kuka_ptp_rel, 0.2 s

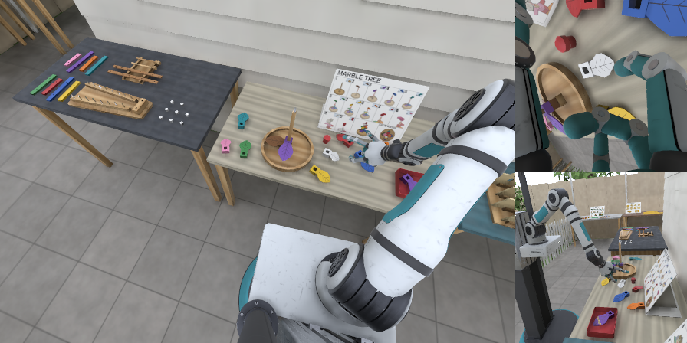R joints 25 49 105 -105 -35 -85, 630 -119 843, 45 39 -80, -89 22 -39, 93, tips 0 -107 139, 35 -11 147, -12 -17 93, -21 29 146, -97 -32 140. Torso joints 721. Camera 6 200 1649, 47 11 -88, 23 -97 0

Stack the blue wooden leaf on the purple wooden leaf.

PTP_REL {A1 4.30, A2 6.08, A3 -6.15, A4 3.09, A5 -6.80, A6 -10.50}
GRIP(93.1)
